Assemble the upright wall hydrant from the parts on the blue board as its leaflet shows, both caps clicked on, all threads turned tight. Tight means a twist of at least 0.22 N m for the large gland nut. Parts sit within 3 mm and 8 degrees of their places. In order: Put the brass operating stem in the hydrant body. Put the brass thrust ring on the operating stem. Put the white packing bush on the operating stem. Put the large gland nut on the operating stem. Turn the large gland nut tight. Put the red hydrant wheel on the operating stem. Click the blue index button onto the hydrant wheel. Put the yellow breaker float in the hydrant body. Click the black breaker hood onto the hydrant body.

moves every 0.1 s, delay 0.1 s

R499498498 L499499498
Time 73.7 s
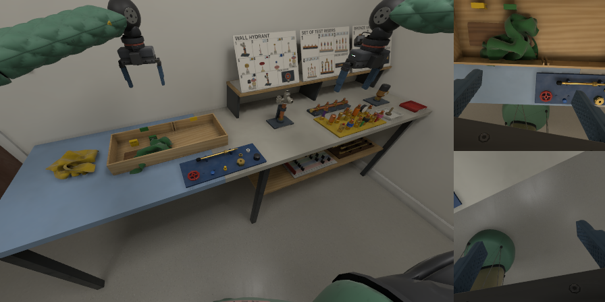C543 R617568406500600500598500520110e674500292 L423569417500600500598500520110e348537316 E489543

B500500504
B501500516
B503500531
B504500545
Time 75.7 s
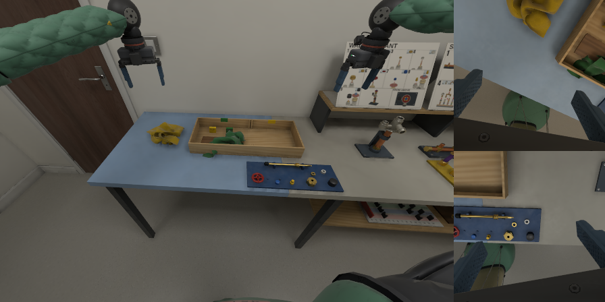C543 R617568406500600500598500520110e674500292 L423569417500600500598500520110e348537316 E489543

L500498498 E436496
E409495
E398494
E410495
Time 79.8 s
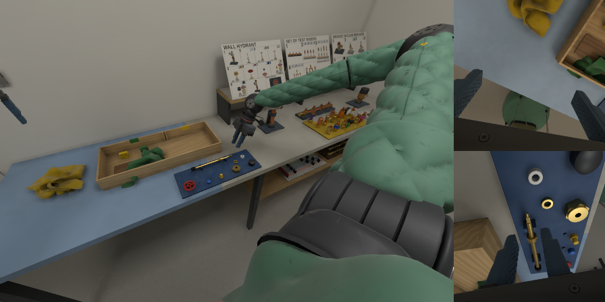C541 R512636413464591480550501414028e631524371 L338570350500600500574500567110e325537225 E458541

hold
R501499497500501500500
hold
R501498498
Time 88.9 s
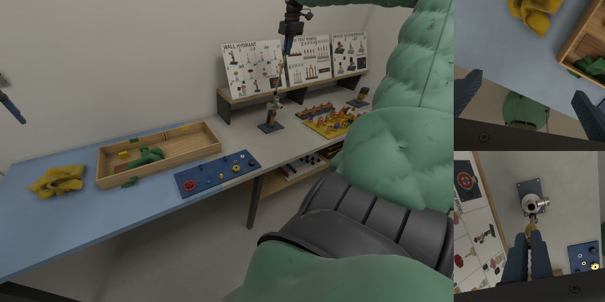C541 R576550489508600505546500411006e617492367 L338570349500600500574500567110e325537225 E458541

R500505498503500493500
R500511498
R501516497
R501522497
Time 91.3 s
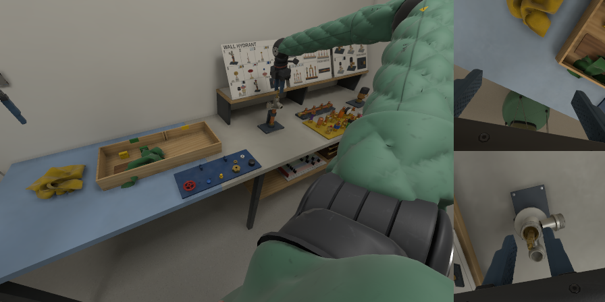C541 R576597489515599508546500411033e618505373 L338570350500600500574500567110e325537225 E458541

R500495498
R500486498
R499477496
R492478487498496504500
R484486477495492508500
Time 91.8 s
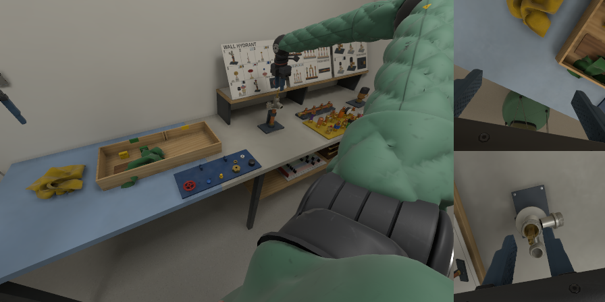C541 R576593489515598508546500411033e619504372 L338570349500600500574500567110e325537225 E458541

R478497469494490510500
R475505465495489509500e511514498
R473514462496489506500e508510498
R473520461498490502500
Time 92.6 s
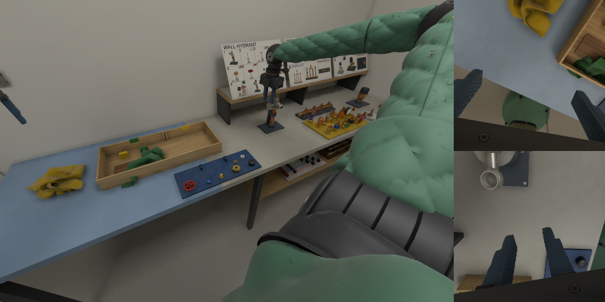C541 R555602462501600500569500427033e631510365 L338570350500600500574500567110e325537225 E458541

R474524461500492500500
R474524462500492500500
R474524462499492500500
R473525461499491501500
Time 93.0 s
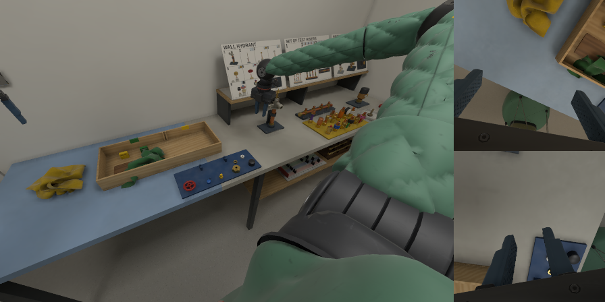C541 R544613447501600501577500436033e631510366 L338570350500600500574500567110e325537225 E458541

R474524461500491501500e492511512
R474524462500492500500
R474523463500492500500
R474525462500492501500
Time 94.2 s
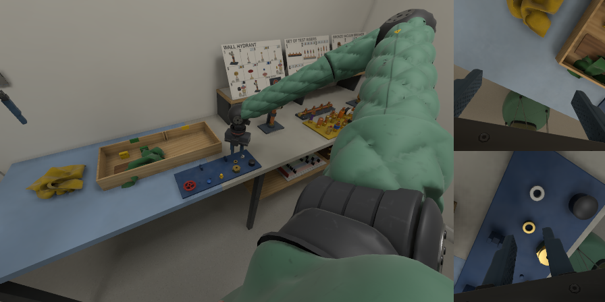C541 R514644405500600500594500465033e616517380 L338570350500600500574500567110e326537225 E458541

R501498498
hold
hold
hold
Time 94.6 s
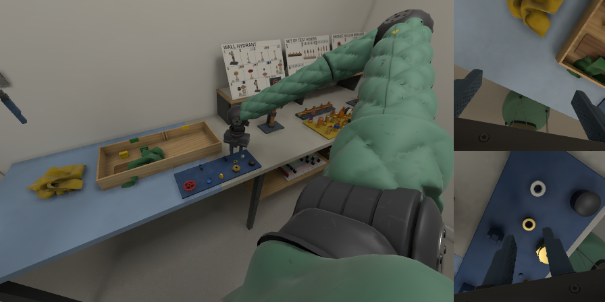C541 R513644404500600500594500466033e616517380 L338569350500600500574500567110e325537225 E458541

R501498500
hold
hold
hold
R501505499
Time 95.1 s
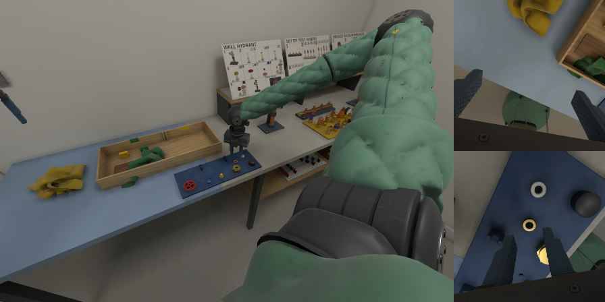C541 R513644404500600500594500466033e616517380 L338569350500600500574500567110e326537225 E458541

R501512498
R501517498
R501519498
R500516499
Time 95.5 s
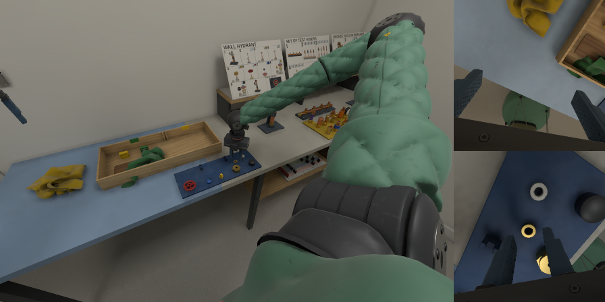C541 R513650404501600500594499466033e613519382 L338569350500600500574500567110e326537226 E458541

R501512499
hold
R500499498
hold
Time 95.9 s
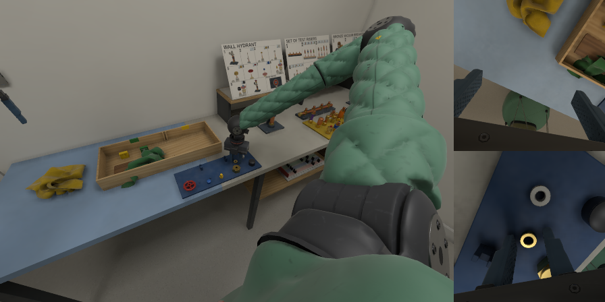C541 R514655404501600500594499466033e611520384 L339570350500600500574500567110e326537225 E458541

hold
R501498499500500500467
hold
hold
hold
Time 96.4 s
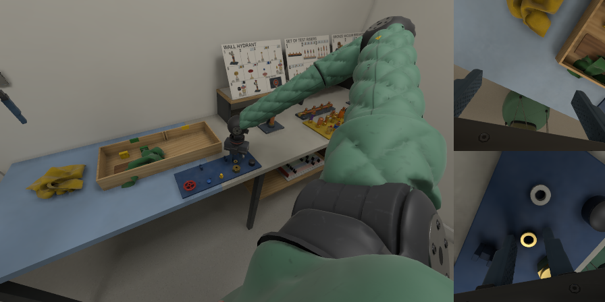C541 R514655404500600500594500466023e611521384 L339569350500600500574500567110e326537225 E458541

R501496499
R500487499
R501475500
R506464505500499500500
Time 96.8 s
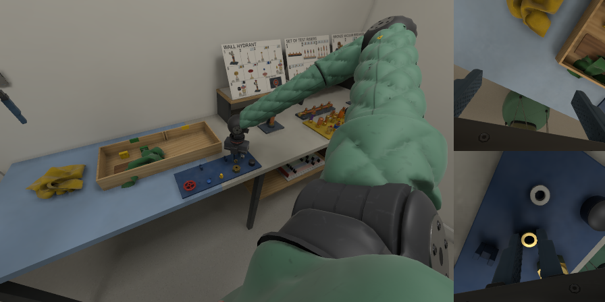C541 R514653404500600500594500466019e612520384 L338570350500600500574500567110e326537225 E458541

R512460513500497500500e516492487
R519463524500495500500e518495486
R525469532500494500500e518499487
R528472535500493499500
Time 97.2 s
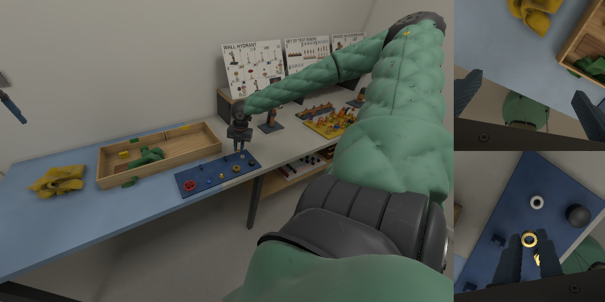C541 R518638410500600500595500470019e622518377 L339569350500600500574500567110e326537226 E458541

R528472536501493499500
R528472536501492499500
R528471535501492499500e505495494
R528471535500493499500e503496496
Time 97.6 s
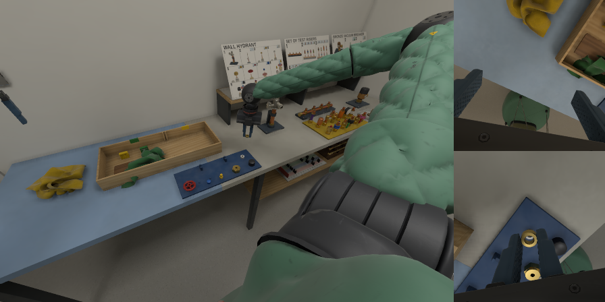C541 R529627426500600500598500481019e630517370 L338570350500600500574500567110e325537225 E458541

R528471535500493500500e501498498
R528472535500492500500e501502500
R527471536501492499500
R527473535501493499500
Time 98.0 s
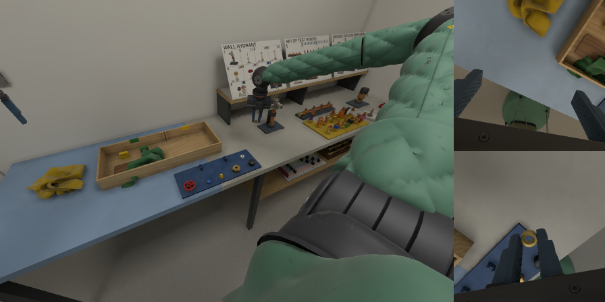C541 R541615442499600500600501492019e633514366 L338570350500600500574500567110e325537225 E458541

R527472535501493500500
R527472534500492500500e495506507
R527471534500492499500
R527471534501493499500
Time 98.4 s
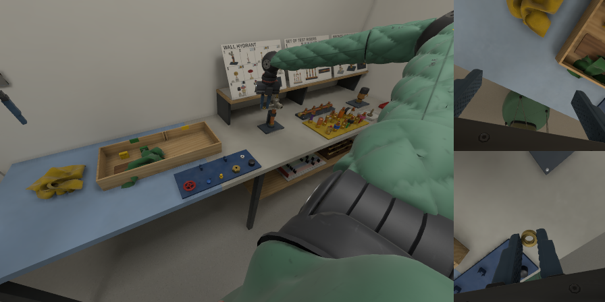C541 R552604458499600500600501503019e634515365 L338570350500600500574500567110e325537225 E458541

R527473534501493500500
R528472535501492500500
R528475534500492499500e481496515
R525483531501492499500e478494517
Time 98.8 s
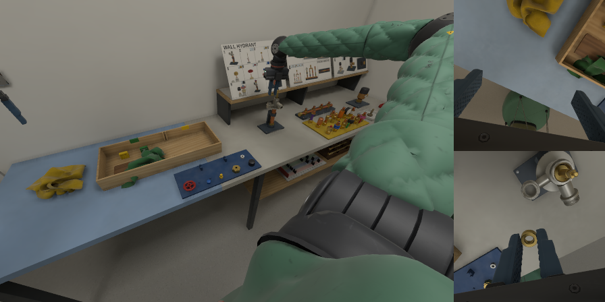C541 R564593474499600500599501515019e632518367 L338570350500600500574500567110e325537225 E458541

R522490529501492499500e477496517
R517497522501493500500e480499516
R512499514501495500500
R507499505501497500500
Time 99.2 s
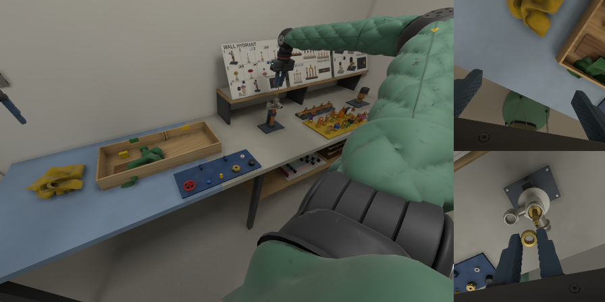C541 R573589487500600500597500526019e627517372 L338570350500600500574500567110e325537225 E458541

hold
R501497497
hold
hold
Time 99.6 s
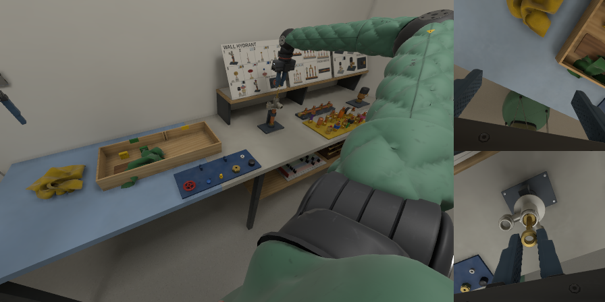C541 R575589489500600501596500529019e626517372 L338570349500600500574500567110e325537225 E458541

hold
hold
R500497496
hold
hold
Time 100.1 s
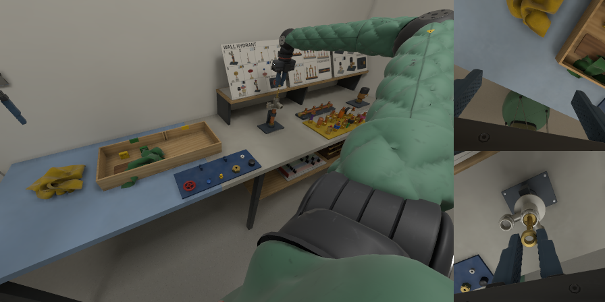C541 R575589489500600500596500529019e626517372 L338570349500600500574500567110e325537225 E458541

hold
R502504497
R502511497
R502515497
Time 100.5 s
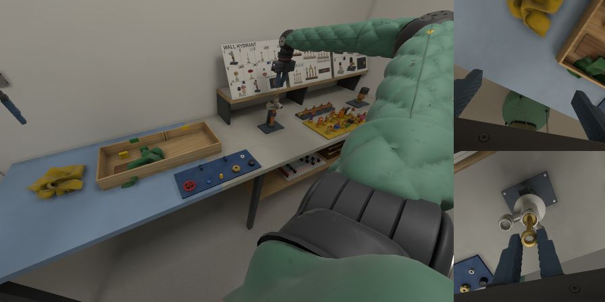C541 R575591489500600500596500529019e626518372 L338570350500600500574500567110e325537225 E458541

R501515497
R501517497
R501518497
R501518497
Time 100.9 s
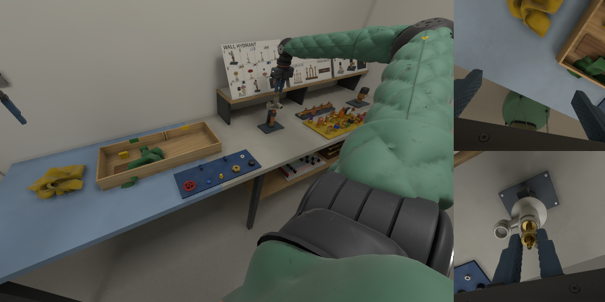C541 R575599489500600500596500529019e627521373 L338570349500600500574500567110e325537225 E458541

R501514497
R501506498
R501501497
hold
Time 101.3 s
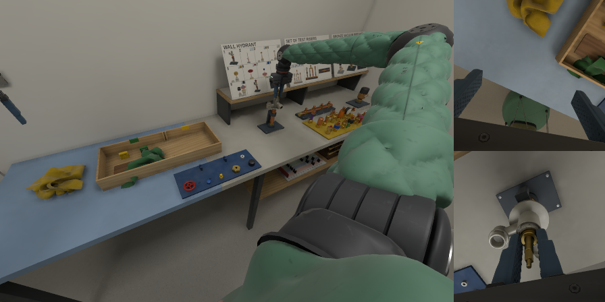C541 R575605489500600500596500529019e627524374 L338570349500600500574500567110e325537225 E458541

hold
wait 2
R501497497500500500514
hold
hold
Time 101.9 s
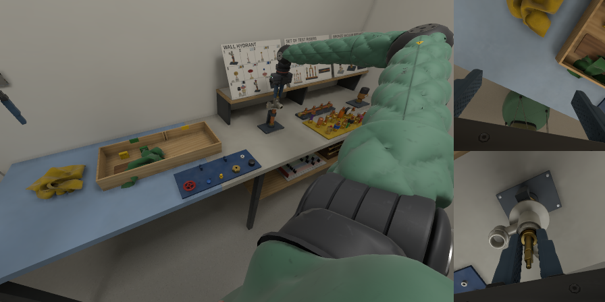C541 R575605489500600500596500529020e627524374 L338570349500600500574500567110e325537225 E458541

hold
R501491497
R501479498
R500467496
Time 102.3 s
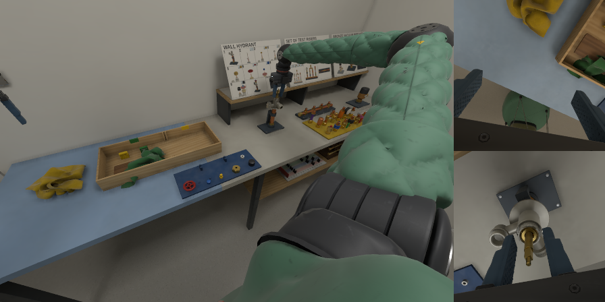C541 R575603489500600500596500529033e627524374 L338570349500600500574500567110e325537225 E458541

R498459493500499500500e490481502
R492466484500495500500
R481484470500489500500
R475504460500487499500
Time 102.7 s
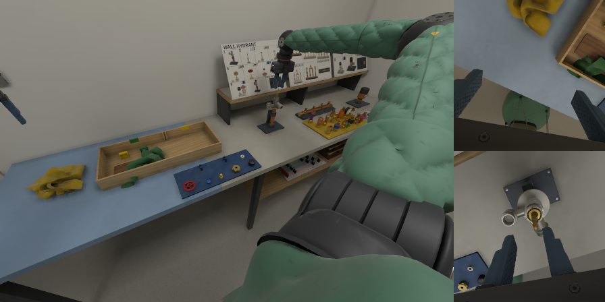C541 R572590485500600501594500534033e628518371 L338570349500600500574500567110e325537225 E458541

R475516459500488500500e508508496
R475524459499489500500e506507497
R475526460499491500500e503508500
R474528460500491500500e502508501
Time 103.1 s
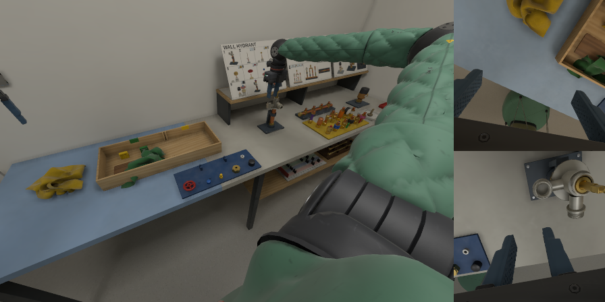C541 R561598468500600500587500550033e635522367 L338570350500600500574500567110e325537225 E458541

R474528460500491500500
R475527461500491500500
R475529460499491501500
R476528461500491501500
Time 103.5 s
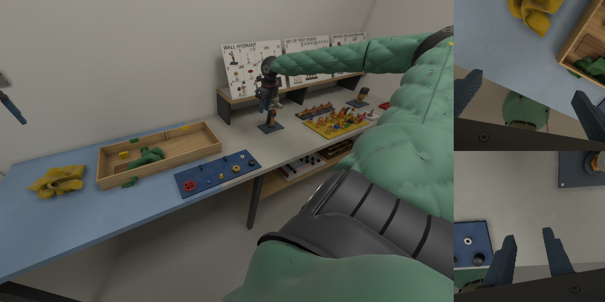C541 R550612452501600500579499561033e637523365 L338570350500600500574500567110e325537225 E458541

R475528461500491500500e497517508
R474528461500490500500
R474528461500490500500
R475528461500491501500
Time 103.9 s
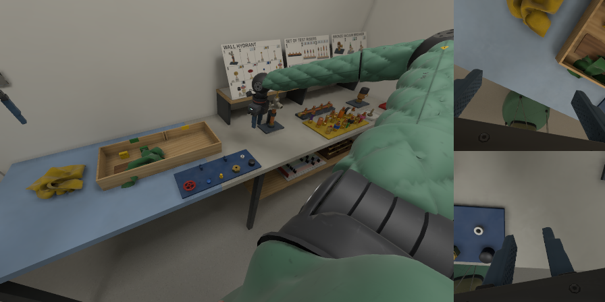C541 R539624437501600500570499571033e637525366 L338570350500600500574500567110e325537225 E458541

R475528460500491501500e498542511
R479524465500492500500e499544510
R486517473500494500500e500542507
R491512480500496500500e498526506
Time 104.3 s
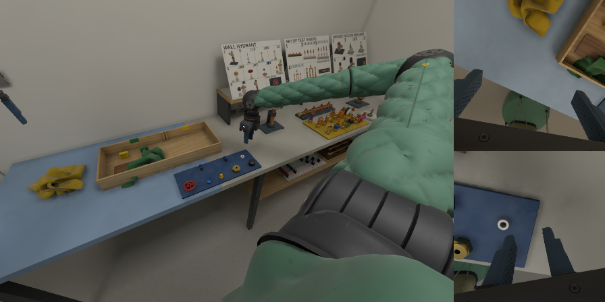C541 R529636422501600500561499579033e636536369 L338570350500600500574500567110e325537225 E458541

R491511481500496500500e491507509
R491510482500496501500e488498510
R490509483499496501500e487494511
R494505488
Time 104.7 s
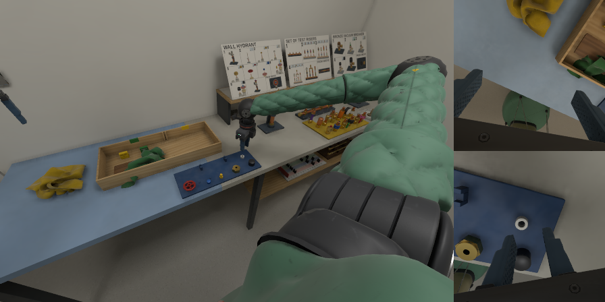C541 R524642415500600500556500583033e635541372 L338570350500600500574500567110e325537225 E458541

R499502493500499500500
hold
hold
hold
hold
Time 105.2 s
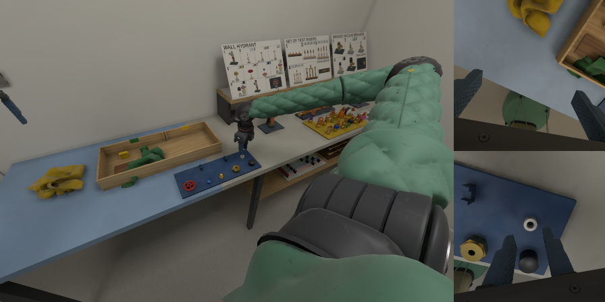C541 R522644413500600500555500584033e633541373 L338570350500600500574500567110e325537225 E458541

R503497499
R504497500
hold
R503497498
hold
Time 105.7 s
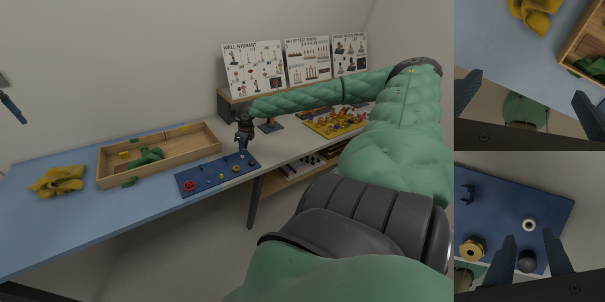C541 R523643413500600500555500584033e634542373 L338570350500600500574500567110e325537225 E458541

hold
R502502498
R502509498
R502515498
R502518498
